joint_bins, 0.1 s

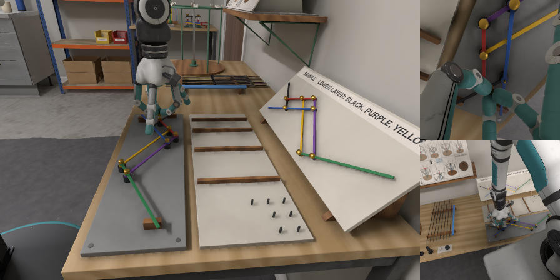R joints -3 48 117 0 15 -139, 494 23 50, 0 0 -100, -79 61 -1, 5, tips 0 -10 132, 106 -35 135, 7 9 132, -7 8 132, -102 -33 138. Torso joints 734. Camera 425 -589 320, 29 82 -49, 95 -31 4

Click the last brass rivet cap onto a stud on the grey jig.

128 127 131 130 127 131 2 128 128 128 128 128 128 128 128 128 128 128 128 128 128 128 128
